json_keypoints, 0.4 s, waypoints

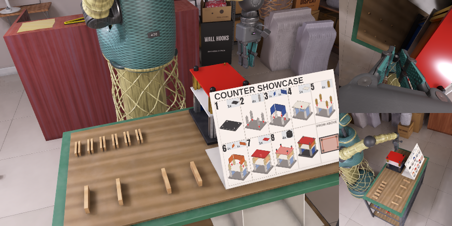R 637 217 1017, 0 1 -100, 0 -100 -1, 16. Camera 1474 -425 1491, -78 29 -56, 39 92 -8
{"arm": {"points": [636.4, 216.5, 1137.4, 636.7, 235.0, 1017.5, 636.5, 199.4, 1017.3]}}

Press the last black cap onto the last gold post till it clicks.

{"arm": {"points": [590.0, 160.6, 1168.3, 589.3, 174.4, 1048.3, 589.2, 146.9, 1048.3]}}
